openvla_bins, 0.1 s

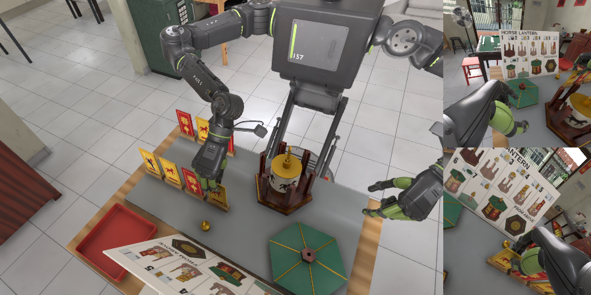R -16 104 701, 5 69 72, -50 64 -58, 5, tips 15 35 124, 24 55 126, 7 56 125, -10 40 66, -21 39 60. L 356 125 601, -50 26 83, 50 -69 52, 34, tips 15 -13 124, 15 -80 125, 6 -44 74, -10 -40 66, -21 -39 60. Base. Camera 732, -8 -64 -76

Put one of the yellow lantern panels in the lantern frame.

128 128 128 128 128 128 0 128 129 128 128 128 128 128 127 128 128 128 128 128 128 128 128 128 128 128 128 128 90 128 128 128 128 128 128 128 128 128 128 128 128 128 128 128 128 128 128
